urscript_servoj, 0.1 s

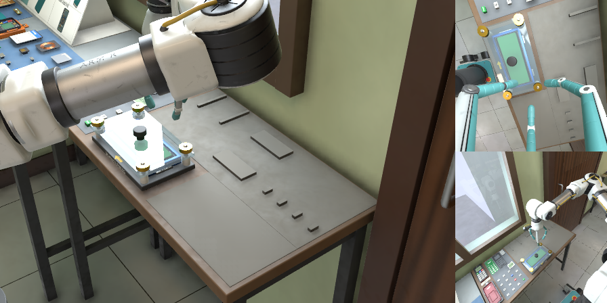R joints 115 27 -94 122 106 -85 134, 473 10 146, 0 0 -100, 76 -65 0, 60, tips 0 -37 199, 31 18 199, -31 18 199. Torso joints 264. Base. Camera 42 -926 782, 42 69 -59, 86 -51 1
servoj([2.0089, 0.4701, -1.6474, 2.1289, 1.8481, -1.4860, 2.3381])
rq_move(167)
set_thumb([0.000, -0.037, 0.199])
set_index([0.031, 0.018, 0.199])
set_middle([-0.031, 0.018, 0.199])
set_torso([0.264])
set_base([0.000, 0.000, 0.0000])

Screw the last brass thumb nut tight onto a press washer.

servoj([2.0110, 0.4688, -1.6441, 2.1272, 1.8542, -1.4879, 2.3385])
set_index([0.032, 0.018, 0.199])
set_middle([-0.032, 0.018, 0.199])
set_base([0.000, 0.000, 0.0001])
